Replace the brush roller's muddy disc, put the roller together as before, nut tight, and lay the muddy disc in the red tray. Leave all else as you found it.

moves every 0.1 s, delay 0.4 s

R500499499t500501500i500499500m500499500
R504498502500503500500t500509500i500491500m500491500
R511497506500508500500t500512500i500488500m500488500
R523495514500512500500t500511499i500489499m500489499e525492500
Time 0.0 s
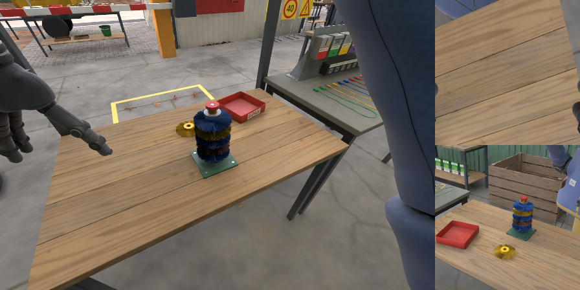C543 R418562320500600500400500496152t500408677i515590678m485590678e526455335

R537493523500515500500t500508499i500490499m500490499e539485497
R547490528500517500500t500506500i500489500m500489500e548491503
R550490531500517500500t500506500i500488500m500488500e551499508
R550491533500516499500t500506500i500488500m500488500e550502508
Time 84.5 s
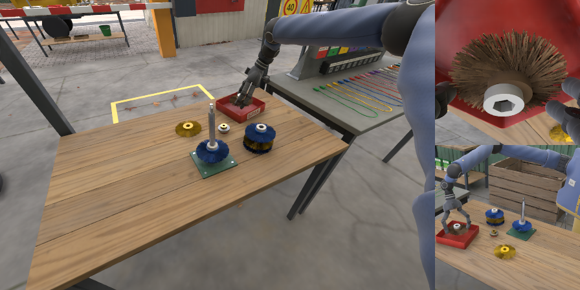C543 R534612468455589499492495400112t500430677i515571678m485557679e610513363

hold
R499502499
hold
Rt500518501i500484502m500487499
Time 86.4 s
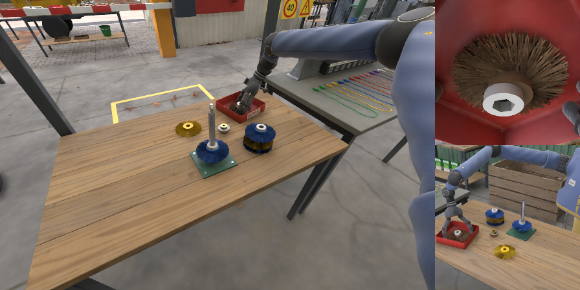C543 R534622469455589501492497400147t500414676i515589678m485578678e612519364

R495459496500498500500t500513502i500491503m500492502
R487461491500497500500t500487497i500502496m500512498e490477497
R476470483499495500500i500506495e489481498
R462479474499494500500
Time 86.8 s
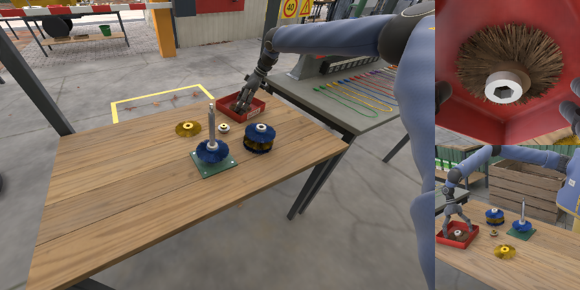C543 R534616468455589500492496400126t500428679i515581681m485572679e612517363

R452487468500493500500t500495499m500504499
R449495464500492500500t500498500i500501500
R448500463500493500500t500499500
R447504463499493500500
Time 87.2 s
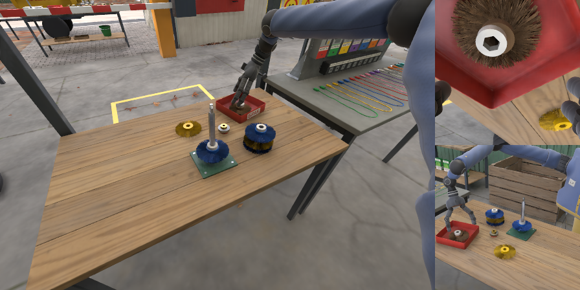C543 R526602463455589497497495400135t500421677i515579679m485578679e610507361

R448507464499493500500
R448509465500493501500e481505508
R449510464500493501500
R451510465500493501500
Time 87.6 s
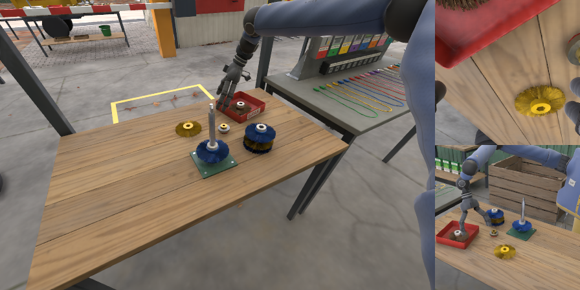C543 R504601448456589493508496400140t500418677i515581678m485580678e607504362

R453511468500493500500
R464510476500494500500
R476506483499495501500
R489502491499497501500
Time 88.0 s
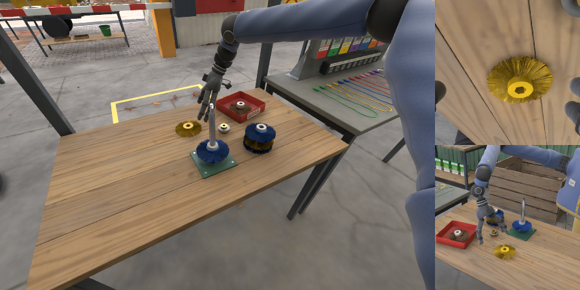C543 R482605432457589488519496402140t500418676i515581678m485580678e599505364

hold
hold
hold
R498506501
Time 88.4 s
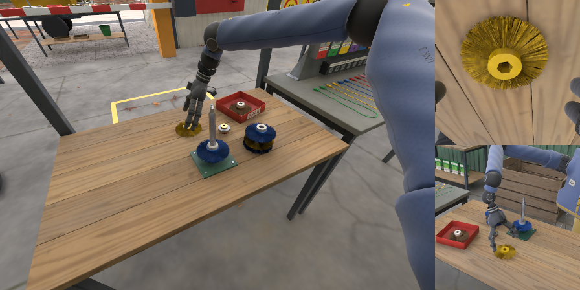C543 R469609423458589484527495404140t500418676i515581678m485580678e591508367

R498513502
R498519503
R499521503
R499519501
R499514499501500500500t500503500i500497500m500497500e497508503
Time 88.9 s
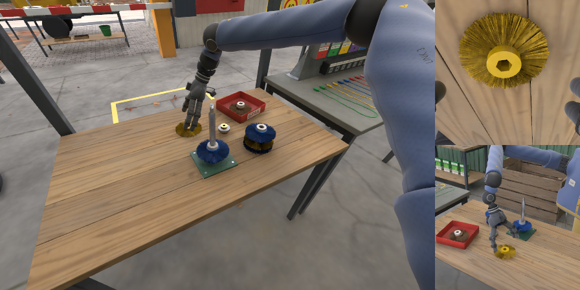C543 R468610423458589483527495404140t500418676i515581678m485580678e590509368

R499510498t500505501i500497501m500497501
R499509499t500502500i500498500m500498500
R500506499t500504501i500497501m500497501
Rt500509502i500493501m500493501
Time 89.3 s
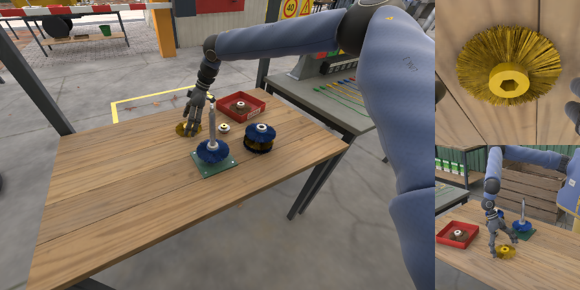C543 R468619424458589483527495404140t500418676i515581678m485580678e589514370

Rt500510502i500493501m500493501
Rt500508501i500494501
R500502499t500504501i500496501m500500499
R500501499t500501500i500498500m500503499
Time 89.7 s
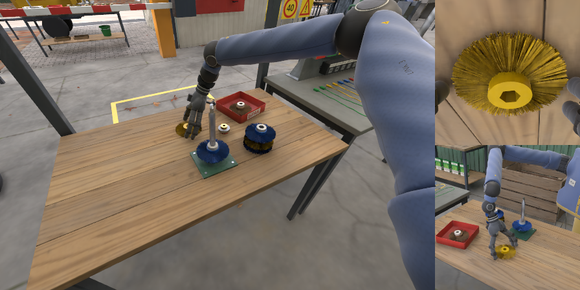C543 R468623424457589484527496404133t500421677i515578679m485577679e589516370

R500499499t500503500i500496500m500500499
Rt500512501i500489501m500493501
Rt500521501i500483502m500485502
Rt500523501i500482502m500484502
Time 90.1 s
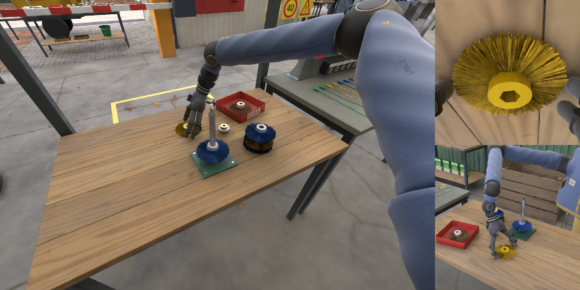C543 R468623425457589484527496404125t500426678i515576679m485571679e589516370

Rt500522500i500479501m500487500
Rt500522500i500477501m500491499
Ri500476501m500490499
R499499499
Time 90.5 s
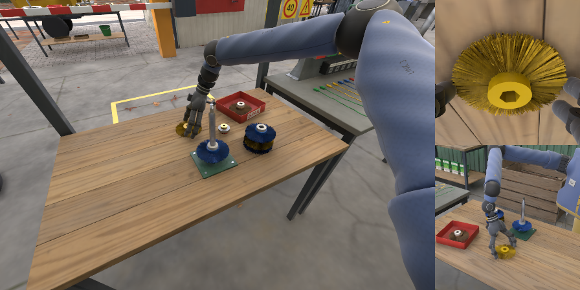C543 R468622425457589484527496404115t500430678i515574679m485562680e589515370

hold
R499497499
R499490499
R499479499
R500464498
R501451496
R502444494e501470490
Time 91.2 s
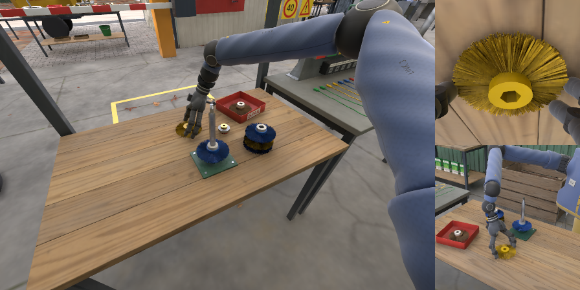C543 R468622424458589484527496404114t500431677i515573678m485561679e589515370

R504444491e504469488
R506445487e507471487
R508447484e510473486
R511448480e514474485
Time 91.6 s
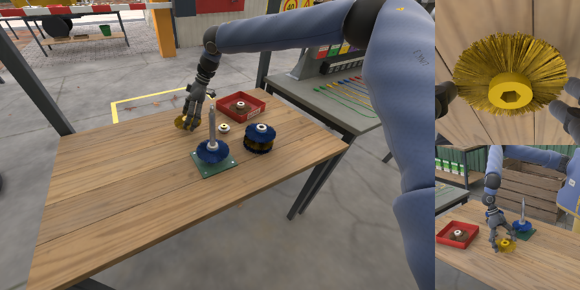C543 R468608424457589484527496404114t500431677i515573678m485561679e590508367

R514451476e518476483
R516454472e521478482
R518458468
R520462464
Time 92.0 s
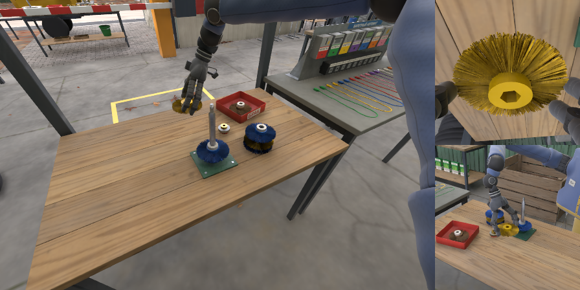C543 R471584419457589484527496404114t500431677i515573678m485561679e595494361

R522467461
R525473458
R526479455e536494477
R526487454e537498477
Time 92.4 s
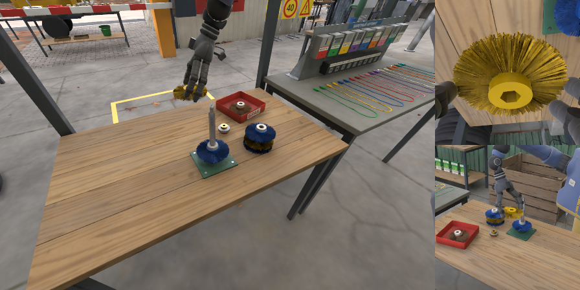C543 R479565407457589485527496404114t500431677i515573678m485561679e606483352

R525494456e535503480
R519503467
R511508479
R504507490
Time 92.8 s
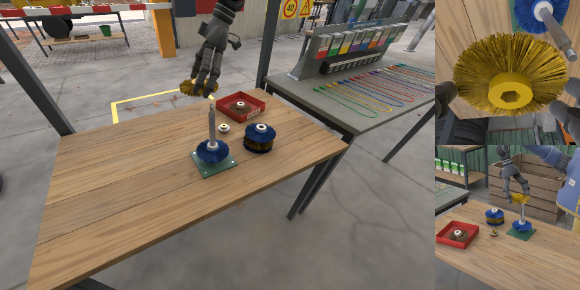C543 R489553389457589485527496404114t500431677i515573678m485561679e621479342

hold
R499499499499499500500
hold
hold
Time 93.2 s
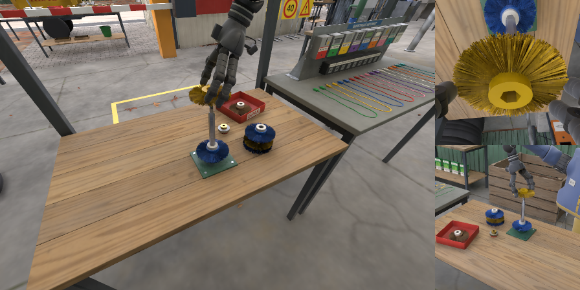C543 R498553376457589485527497404114t500431677i515573678m485561679e633481336

R499505499
R498513500500501499500
R498518500
R499519499
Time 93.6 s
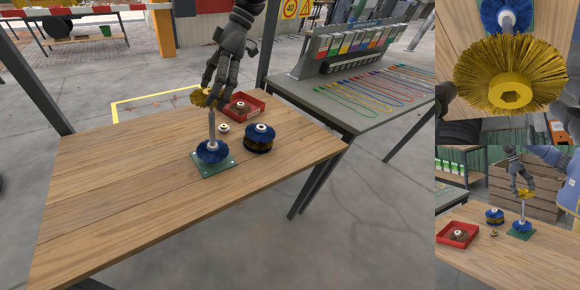C543 R498554375457589483528495404114t500431677i515573678m485561679e634482336

R500520498e505510503
R500520498
R499518499
R499515499
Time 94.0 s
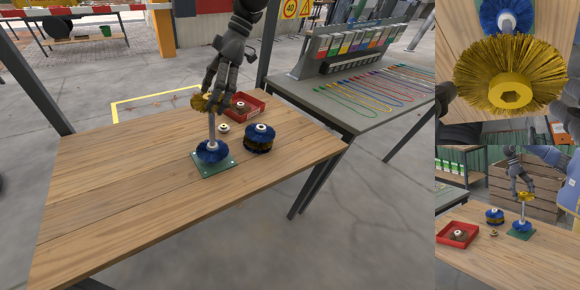C543 R498559375458589483527495404114t500431677i515573678m485561679e634484338

R499509499
hold
hold
hold
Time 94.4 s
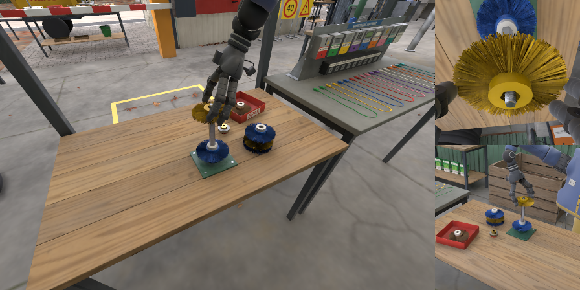C543 R498567375458589483527495404114t500431677i515573678m485561679e634488340

R499506499
R499516499
R499527499
R499533499e504519508
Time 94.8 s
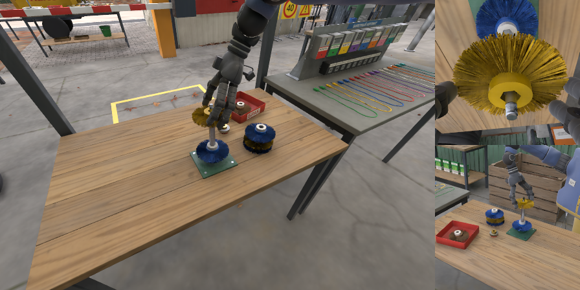C543 R498571375458589484527495404114t500431677i515573678m485561679e635489340

R500537499e503519508
R500536499e502519508
R499534499e502519508
R499531499e502518507
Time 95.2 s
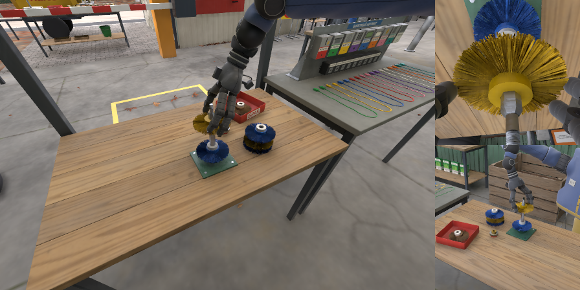C543 R498580375458589483527495404114t500431677i515573678m485561679e635493342

R499523499e502514505
R499514498e502509503
R499505499
hold
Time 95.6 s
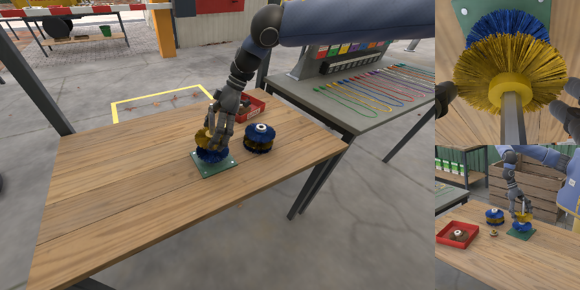C543 R498596375458589483527495404114t500431677i515573678m485561679e635501346

hold
R500500499t500516501i500482502m500492501
Rt500505500i500494501m500497500
Rt500499500i500501500m500501500
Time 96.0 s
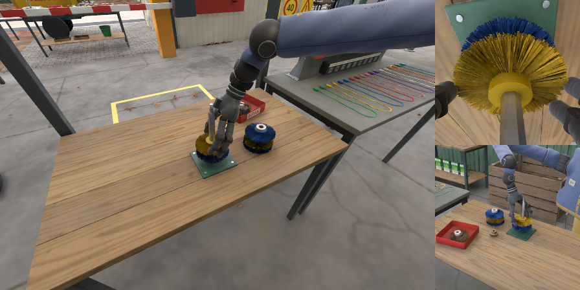C543 R498602375458589484527495404114t500431677i515573678m485561679e635504348

R499500499500500500500t500498500i500502500m500503500
R499499499t500497500i500503500m500504500
Rt500496500i500504500m500505500
Rt500489500i500510500m500518499
Ri500507500m500516499
Ri500501501
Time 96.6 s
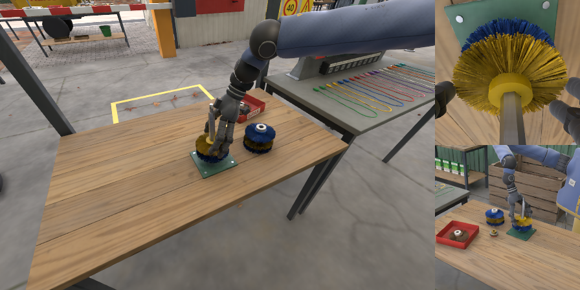C543 R498602375458589484527495404118t500429677i515576678m485562679e635504348

Ri500497500m500504499
Ri500497500
hold
hold
